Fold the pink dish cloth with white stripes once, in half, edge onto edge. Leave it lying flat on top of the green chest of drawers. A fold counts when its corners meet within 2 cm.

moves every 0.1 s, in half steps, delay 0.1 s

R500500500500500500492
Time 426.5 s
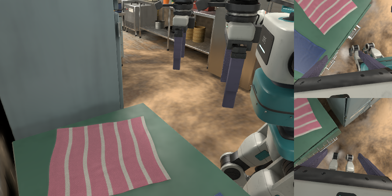C529 R531581460500600500525500597128e575525520 L551570379500600500525500597128e596521322

R501502498499496504500 L495506486499498502500
R502504494498492508478 L489516466499496502500
R505506491498486514500 L479526447501494504500
R506508487497482518487 L469534430500492508500e513568466
R506510487497480520500 L465540422499490510500e528558472
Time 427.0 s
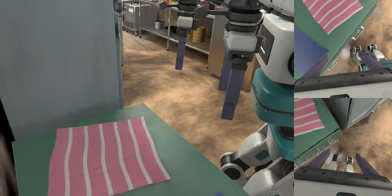C529 R532582459492600498516503599096e576525523 L547575370497600501521500598128e596530318

R506512487497480520486 L462542426497490510500e536536481
R506512487495480519500 L457546428497488510500e538516490
R506512487495478519486 L452548431499486512500e539506494
R506514487497478520500 L445552442498484516500
R504514486497480520487 L437556456497480518500
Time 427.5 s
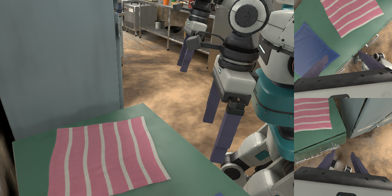C529 R534585455474596491495508600065e578525530 L535587351487599500510501600128e605539313

R504514486497480520500 L430554483497478518500
R506514487497480520486 L428550514499480518500
R506514487497480520500 L431544541499482518500
R506514487497480520500 L439534558498484516500
R506516487495480519492 L448528569500484515500e402632519
